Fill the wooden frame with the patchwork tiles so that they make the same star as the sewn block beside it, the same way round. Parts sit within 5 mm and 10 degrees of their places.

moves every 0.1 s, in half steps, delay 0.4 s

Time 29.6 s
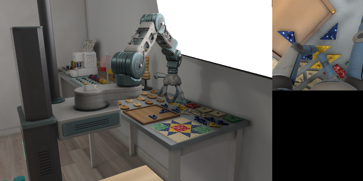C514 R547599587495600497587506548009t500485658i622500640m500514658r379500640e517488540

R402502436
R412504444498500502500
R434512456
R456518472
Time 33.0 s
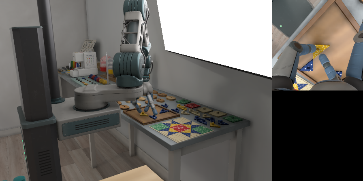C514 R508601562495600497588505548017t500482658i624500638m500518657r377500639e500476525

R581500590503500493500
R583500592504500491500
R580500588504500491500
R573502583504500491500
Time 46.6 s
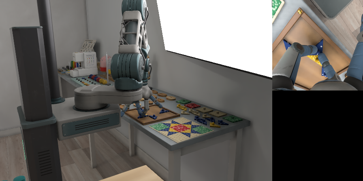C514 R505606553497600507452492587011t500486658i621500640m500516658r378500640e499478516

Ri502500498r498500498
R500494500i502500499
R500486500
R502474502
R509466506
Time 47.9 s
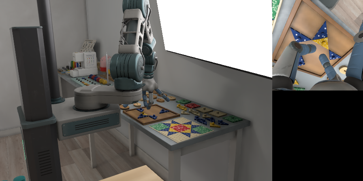C514 R521598565499598518490482598017t500482658i624500638m500518658r376500638e504477513

R601502578521590484500
R594500573519588482500
R580500564515578481500
R559500550509562482500
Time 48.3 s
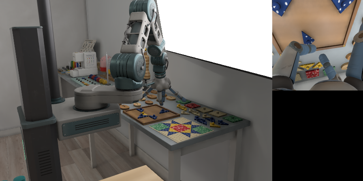C514 R544598582519594529551465579017t500482658i624500638m500518658r376500638e510482522

R534500530506540487500
R515498513503518493500
hold
hold
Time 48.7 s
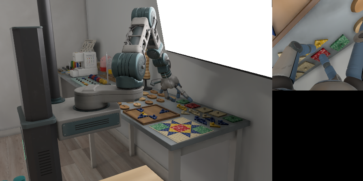C514 R561598595544587521579452537017t500482658i624500638m500518658r376500638e509489538

hold
R518520500
R535538501
R529536501
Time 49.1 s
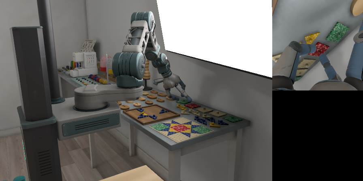C514 R563598596548586518581449530017t500482658i624500638m500518658r376500638e509490542

R509520502
R487508505
R471504510
R447502519
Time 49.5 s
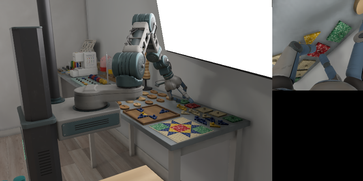C514 R568603596548586518581449530017t500482658i624500638m500518658r376500638e512494544

R429500524
R436500525
R454498517
R479492506
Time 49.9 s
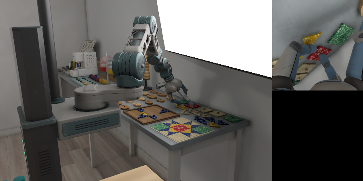C514 R565604598548586518581449530016t500483657i624500638m500518658r376500638e509494546

R494486501
R502486500496498509500
R502488502492496520500
R498488502486492533500
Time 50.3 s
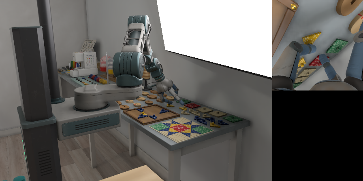C514 R552604602548586518580449530017t500482657i624500638m500518658r376500638e503493549

R494488503482488544500
R490490502479486551500
R488496502477488551500
R490498502480490543500
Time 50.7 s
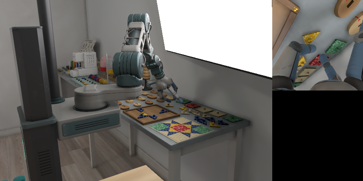C514 R552601602539591515584458534017t500482658i624500638m500518658r376500638e507491547

R494500501484492532500
R498500500491494518500
R498500500
R498500500
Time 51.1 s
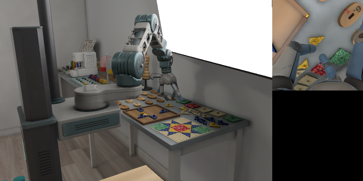C514 R549600602502600501589498546017t500482658i624500638m500518658r376500638e517496549

hold
R502504500
R500518498
R500532498500498500500
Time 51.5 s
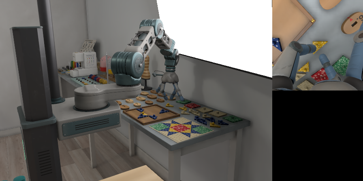C514 R548600602494600497587506548017t500482658i624500638m500518658r376500638e520498551

R500536498
R500530500500498500500
R500520500
R500510500
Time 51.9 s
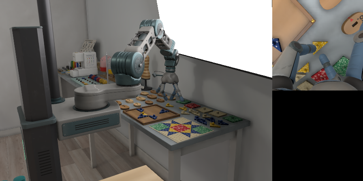C514 R548603602494600497587506548017t500482658i624500638m500518658r376500638e520500552

R500504500
hold
hold
Rt500505500m500494499
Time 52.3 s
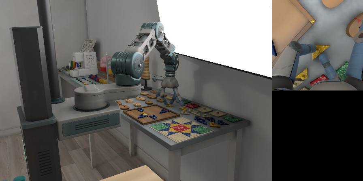C514 R548608602494600497587507549017t500482658i624500638m500518658r376500638e521502553

hold
Rt500505500m500494500
Rt500501500m500498500
Rt500501499m500499499r501500500
Ri499500501r501500501
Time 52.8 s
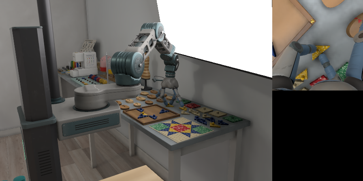C514 R548608602494600497587507549010t500485658i624500638m500515657r376500638e521502553

Rr502500502
R500500500i498500502r502500502
R500494500
R500484500e500500492
R498472498
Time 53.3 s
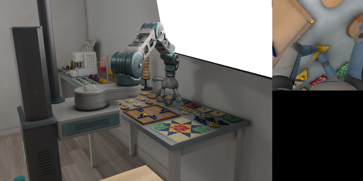C514 R548608602494600497587507549010t500486657i624500639m500514657r377500639e521502553

R495462493
R479460486500514500500r501500500
R460466473498540500500
R441476457498570500500r501500501
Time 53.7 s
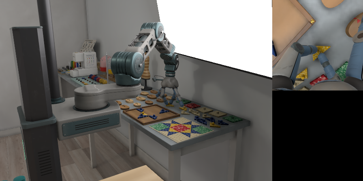C514 R548605602494600497587506549010t500486657i622500640m500515657r379500641e521501552

R426488445500592500500
R417496441500602502500
R414498437500606502500m500498499
R415500441500604502500r499500499
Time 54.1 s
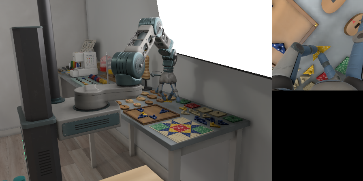C514 R540598597494600498597506524010t500486657i622500640m500515657r380500641e516492545

R422504444498602500500
R436510453498590502500
R455516468498572502500r501500500
R474516481498546502500
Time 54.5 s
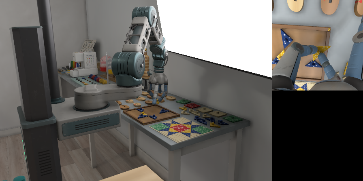C514 R525598586494600503591507459010t500486657i622500640m500515657r380500642e507481535

R490508492498520500500
R498502498
R500500500500500500500
hold
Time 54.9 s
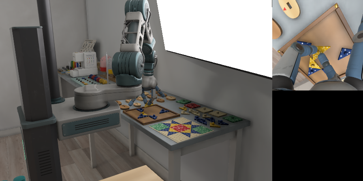C514 R513600577496600506552507415010t500486657i622500640m500515657r380500641e502477532

hold
R498512502e503510506
R499524504e507516515
R499526504500502498500
R500520500
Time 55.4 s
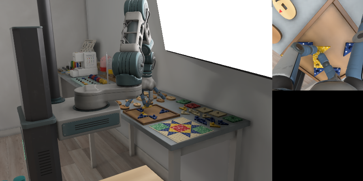C514 R512601577497600506548507412010t500486657i622500640m500515657r381500641e502477533

R498514500
R500508500
R500504500
hold
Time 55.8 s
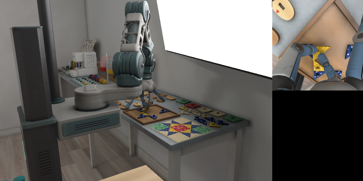C514 R512605577498600506547506412010t500486657i622500640m500515657r381500641e502480536

hold
Rr499500500
Rt500501500m500499500
Rt500499500m500501500r501500500
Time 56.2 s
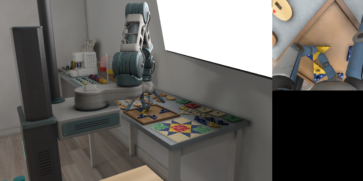C514 R512607577498600506547506412010t500486657i622500640m500515657r381500641e503481537

Rt500497500m500503500r501500500
hold
Rr499500499
R500498500t500499500i501500499r497500498
R500490500t500499500i502500498r496500498
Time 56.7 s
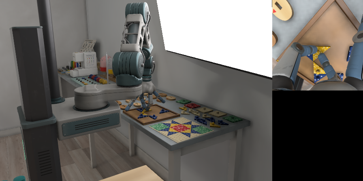C514 R512607577498600506547506412013t500484657i622500640m500516657r381500642e503480537

R502480500r497500498
R508468500
R519464502500498500500r499500499
R546468507491486496500
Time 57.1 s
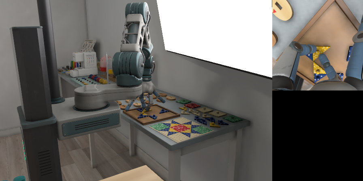C514 R512606577498600506547506412016t500483657i623500639m500518657r378500640e502480536

R577478509482474489500
R605490516474462483500
R622498517471454475500
R627502516470450471500
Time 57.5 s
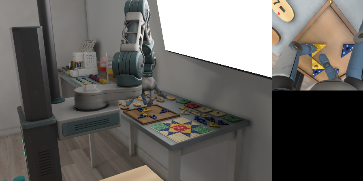C514 R519598578500600502553502415016t500482657i624500638m500518657r376500638e503478533

R627502516473450467500
R619502513477452464500
R606500512481454465500
R585500510486462468500
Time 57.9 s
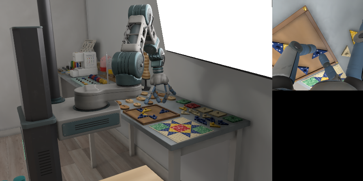C514 R545598581518597485576476439016t500482657i624500638m500518657r376500638e507485544

R562500506491470475500
R533500504495482485500
hold
hold
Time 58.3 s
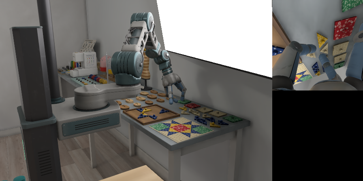C514 R564598583541589482582455465016t500482657i624500638m500518657r376500638e509492552

hold
R500500500
R504504499
R519520492
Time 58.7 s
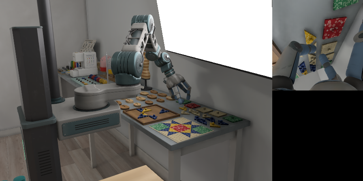C514 R569598583548586483581449473016t500482657i624500638m500518657r376500638e509493553

R532534486
R526534489
R509522496
R493508504
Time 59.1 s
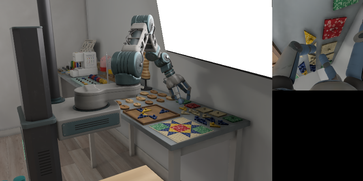C514 R571600582549586483581449473016t500482657i624500638m500518657r376500638e510494554

R483502507
R471500516
R460500522
R463500521t500498501
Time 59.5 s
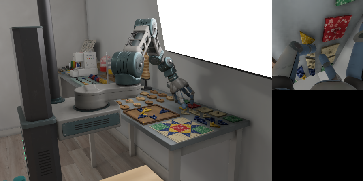C514 R573604582549586483581449473016t500483657i624500638m500518657r376500638e513497555

R476500513
R489494506
R498486500
R502484498501490506500
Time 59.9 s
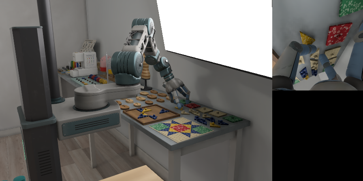C514 R566604586549586483581449473016t500483657i624500638m500518657r376500638e508497557

R502488498504478511500
R498490498504464520500t500501500
R494490499503454528500e528474433
R488490502502446532500e532480433
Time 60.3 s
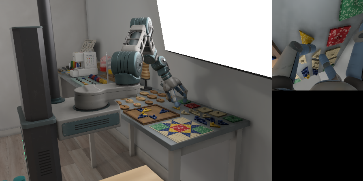C514 R565602586548586485583450475017t500481658i624500638m500518657r376500638e508495556

R486494503501442535500
R485496507497442535500
R489498506492444534500
R491500504493454526500
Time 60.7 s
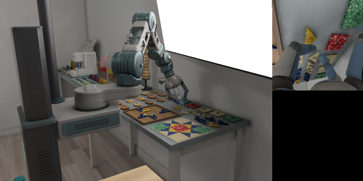C514 R563600587534594500594466502016t500482658i624500638m500518657r376500638e512490544

R494500503494466520500
R496500501496480511500
hold
hold
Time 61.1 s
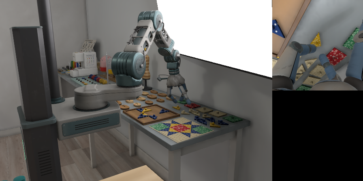C514 R560600588511599505591488540016t500482658i624500638m500518657r376500638e519490539

hold
R500518500
R500534500500500500500
R500538500
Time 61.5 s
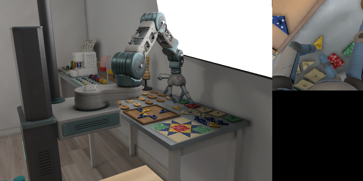C514 R559600588506600504587493548016t500482658i624500638m500518657r376500638e521491539

R502530500500498500500
R500520498
R500510500500500500500
hold
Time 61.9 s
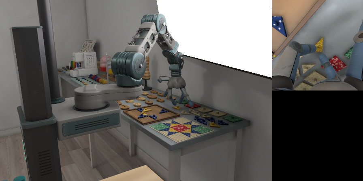C514 R559606588506600503587493548016t500482658i624500638m500518657r376500638e522494541

hold
hold
Rt500506500m500495500
hold
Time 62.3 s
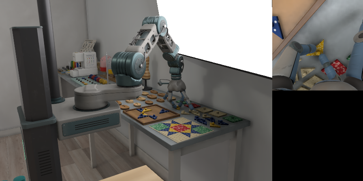C514 R559608588506600503587493549016t500482658i624500638m500517657r376500638e523496542

Rt500506500m500495500
Rt500502499m500499499
R500502500i499500501m500498499r501500501
hold
R500498500m500498499
R500488500i499500501r501500501
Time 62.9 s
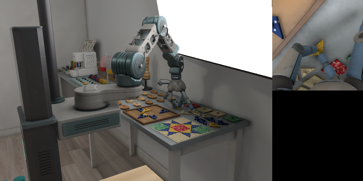C514 R559608588506600503587493549009t500487658i624500638m500515658r376500638e523495542

R500478500
R495468497
R486460492
R466462482
R444470472
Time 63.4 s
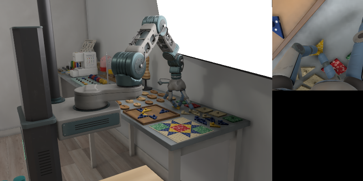C514 R559605588506600503587493549009t500487658i623500639m500515658r377500640e522494542

R421484460
R407494453
R407500453
R416504457498502500500e461478469
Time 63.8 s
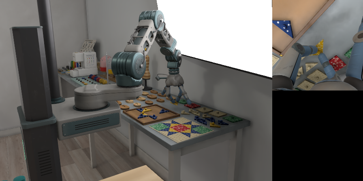C514 R550598583506600504587493549009t500487658i623500640m500515658r378500640e517487536

R437512470
R459518479
R480514492500500502500
R493506497
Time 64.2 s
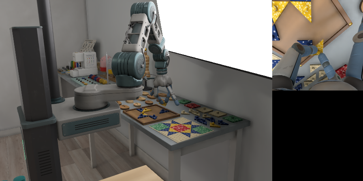C514 R533598575507600503587492548009t500487658i623500640m500515658r378500640e508480529

hold
hold
R502512502
R504524501
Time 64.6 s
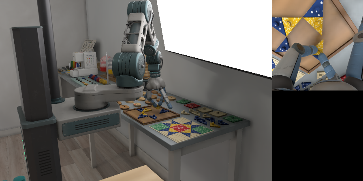C514 R528601572506600504588493548009t500487658i623500640m500515658r378500640e506479529

R502526502
R500520500
R500512500
R500508500
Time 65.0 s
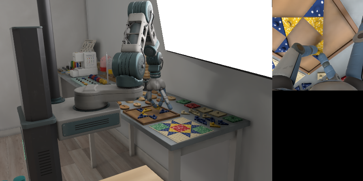C514 R528603572506600503588493548009t500487658i623500640m500515658r378500640e507481530

R500504500
hold
hold
Rt500501500m500499500
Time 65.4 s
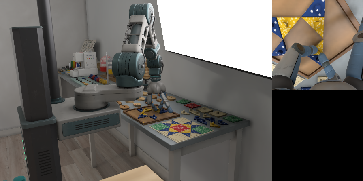C514 R528607572506600503588493548009t500487658i623500640m500515658r378500640e508482532

Rt500500501m500499500
Rt500498500m500502500
Rt500496500m500504500
hold
Rt500497500m500501500r499500499
Ri501500499
hold
